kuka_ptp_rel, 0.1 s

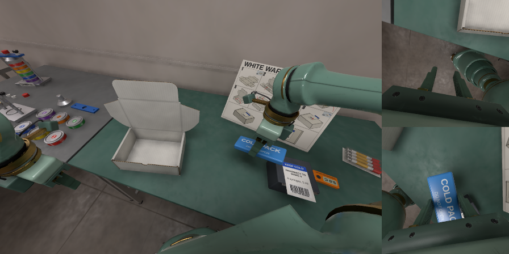R joints 96 78 -84 142 133 -112 65, 306 -287 160, -2 4 -100, 58 -81 -4, 57. L joints 100 68 -90 135 128 -111 73, 350 266 151, 1 0 -100, -50 -87 -1, 40. Torso joints 329. Base. Head -16 48. Camera 145 -22 503, 64 -18 -74, -27 -96 0

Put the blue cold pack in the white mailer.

R: PTP_REL {A1 -0.68, A2 -5.08, A3 0.14, A4 -1.12, A5 -2.48, A6 1.50, A7 1.58}
R: GRIP(47.5)
L: PTP_REL {A1 0.03, A2 -0.02, A3 -0.01, A4 0.08, A5 0.01, A6 -0.01, A7 0.11}
